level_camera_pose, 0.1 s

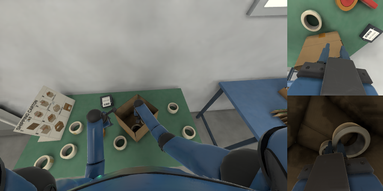R -20 862 410, 6 100 1, 100 -6 2, 17. L -242 720 313, 5 96 27, -48 -22 85, 36. Base. Camera 978, 0 79 61, 100 0 0
R495715353506600501600494502017 L440680328505596527452478585036 B500500500

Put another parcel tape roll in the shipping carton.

R495729353506600500600494502000 L439680328
